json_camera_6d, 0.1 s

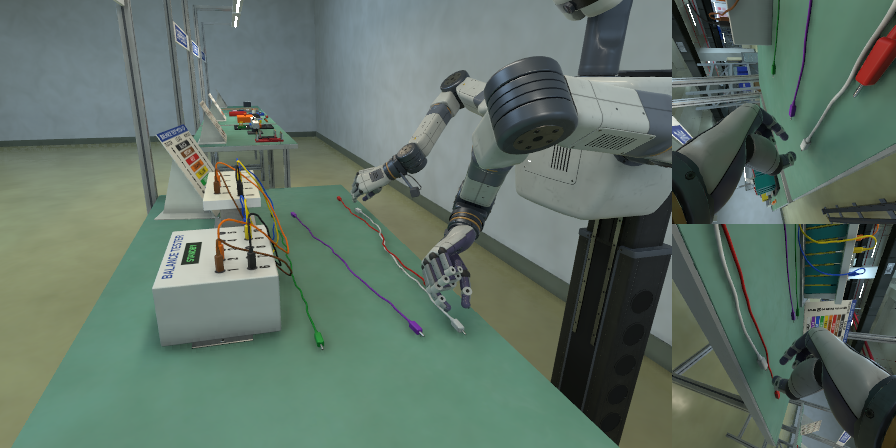R 80 -82 1392, -30 44 84, -91 14 -40, 11, tips 15 29 124, 15 64 125, 6 44 74, -10 40 66, -22 39 59. L 211 138 751, 19 87 -45, 97 -9 24, 10, tips 15 -29 124, 15 -65 125, 6 -43 74, -10 -40 66, -21 -39 60. Camera 421, 0 -95 -33
{"right": {"position": [0.080, -0.082, 1.392], "rotation": [0.298, 0.884, -0.359, -0.906, 0.144, -0.398], "gripper": 0.011, "thumb": [0.015, 0.029, 0.124], "index": [0.015, 0.064, 0.125], "middle": [0.006, 0.044, 0.074], "ring": [-0.010, 0.040, 0.066], "little": [-0.022, 0.039, 0.059]}, "left": {"position": [0.211, 0.138, 0.751], "rotation": [-0.167, 0.485, 0.859, 0.968, -0.087, 0.237], "gripper": 0.010, "thumb": [0.015, -0.029, 0.124], "index": [0.015, -0.065, 0.125], "middle": [0.006, -0.043, 0.074], "ring": [-0.010, -0.040, 0.066], "little": [-0.021, -0.039, 0.060]}}

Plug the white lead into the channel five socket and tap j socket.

{"right": {"position": [0.076, -0.063, 1.392], "rotation": [0.278, 0.881, -0.383, -0.919, 0.128, -0.372], "gripper": 0.011, "thumb": [0.015, 0.029, 0.125], "index": [0.015, 0.064, 0.125], "middle": [0.006, 0.044, 0.075], "ring": [-0.010, 0.040, 0.066], "little": [-0.021, 0.040, 0.059]}, "left": {"position": [0.213, 0.156, 0.756], "rotation": [-0.155, 0.482, 0.862, 0.974, -0.069, 0.214], "gripper": 0.010, "thumb": [0.015, -0.028, 0.125], "index": [0.015, -0.065, 0.125], "middle": [0.006, -0.043, 0.073], "ring": [-0.010, -0.040, 0.066], "little": [-0.021, -0.039, 0.060]}}
